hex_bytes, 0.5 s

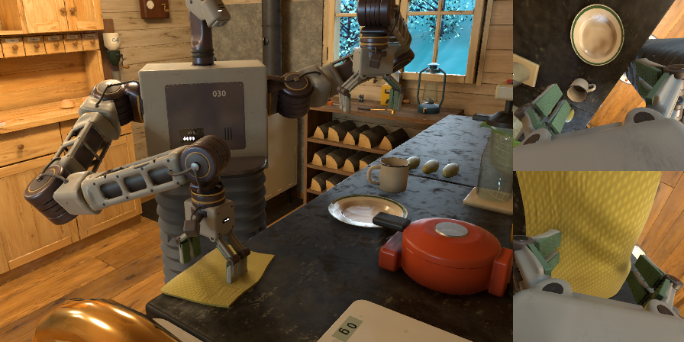R -99 478 765, 0 100 1, -80 -1 60, 112. L 270 230 1060, 0 100 0, -99 0 -12, 112. Camera 1383, -1 34 94, 100 3 0

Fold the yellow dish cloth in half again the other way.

80380A801800800800025800800800800800800000
